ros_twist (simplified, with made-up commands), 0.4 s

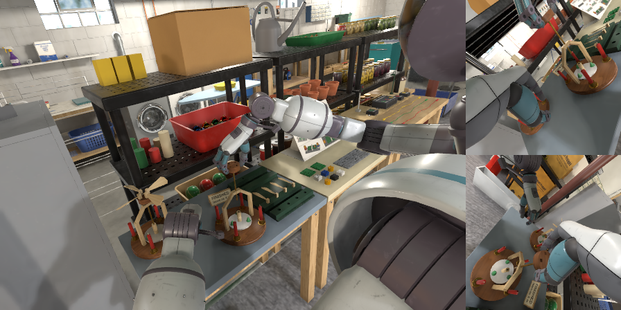R 741 64 1073, 28 -2 -96, 4 100 -1, 49, tips 22 22 153, 30 92 155, 6 92 155. L 662 291 928, 33 2 -94, -85 45 -28, 16, tips 21 -33 153, 23 -84 155, 9 -54 93. Base. Camera 1 453 1546, 79 -42 -46, -52 -85 -11

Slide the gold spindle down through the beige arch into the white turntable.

right_twist: {linear: {x: 0.000, y: -0.001, z: -0.103}, angular: {x: 0.00, y: 0.00, z: 0.00}}
right_gripper: {position: 0.035}
right_thumb: {thumb_x: 0.000, thumb_y: 0.000, thumb_z: 0.000}
right_index: {index_x: 0.000, index_y: 0.000, index_z: 0.000}
right_middle: {middle_x: 0.000, middle_y: 0.000, middle_z: 0.000}
left_twist: {linear: {x: 0.000, y: 0.000, z: 0.000}, angular: {x: 0.00, y: 0.00, z: 0.00}}
left_gripper: {position: 0.016}
left_thumb: {thumb_x: 0.000, thumb_y: 0.000, thumb_z: 0.000}
left_index: {index_x: 0.000, index_y: 0.000, index_z: 0.000}
left_middle: {middle_x: 0.000, middle_y: 0.000, middle_z: 0.000}
cmd_vel: {linear: {x: 0.000, y: 0.000}, angular: {z: 0.000}}
